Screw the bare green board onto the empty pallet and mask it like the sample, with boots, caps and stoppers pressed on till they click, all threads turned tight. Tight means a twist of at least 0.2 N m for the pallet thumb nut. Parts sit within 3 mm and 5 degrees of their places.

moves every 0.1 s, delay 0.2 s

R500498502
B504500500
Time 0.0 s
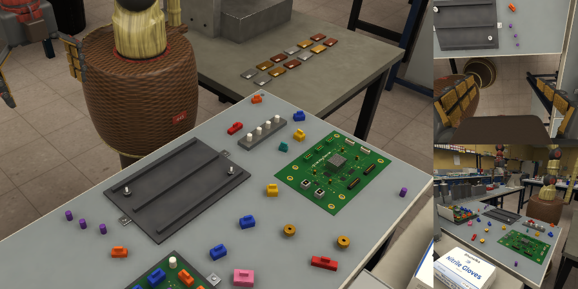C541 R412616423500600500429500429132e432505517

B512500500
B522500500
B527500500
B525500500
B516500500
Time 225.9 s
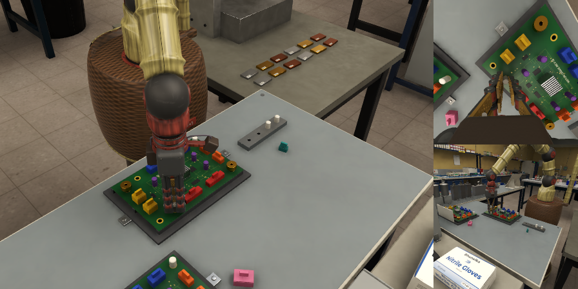C541 R476672399500600500491500600014e461530473

hold
R499497502
R500492501
R501484502500500500509
R505473507
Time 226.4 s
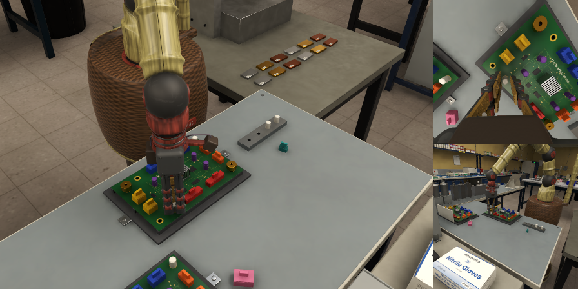C541 R475671400500600500491500600021e461530474

R511467516500499500500
R520468528500498500500
R529475538500498500500
R535486546500497500500
R538494550501497500500
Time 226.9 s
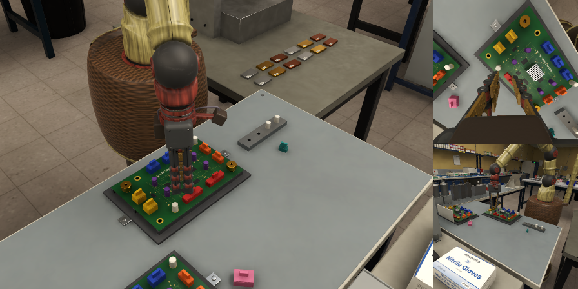C541 R481658407500600499489501599030e461522483

R539499551501497500500
R539499551501497499500
R539499552501496499500
R539498552501496499500
R539499552501497499500
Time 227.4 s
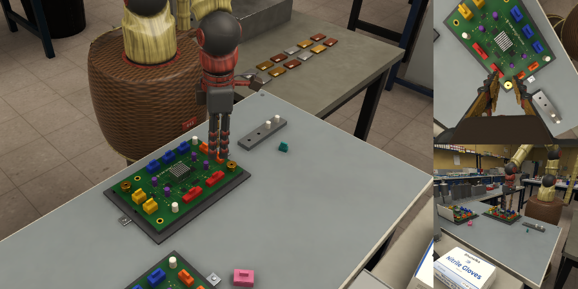C541 R500656432500600499484501599030e466515499

R539499551501497499500
R539499551501497500500
R539500551501497500500
R538504550501497499500
R535509547501497499500
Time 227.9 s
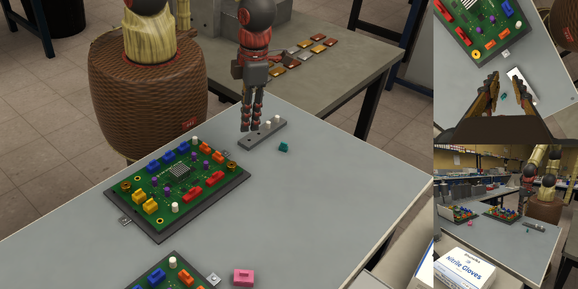C541 R520656458499600499478501598030e471512512

R528516539501497499500
R521522528
R512522515
R505517506
R500509501
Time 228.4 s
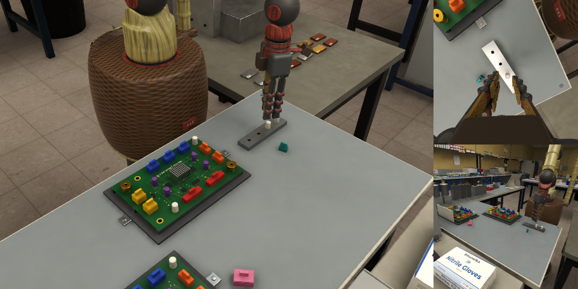C541 R535664477499600499474501597030e480514517

hold
hold
hold
hold
hold
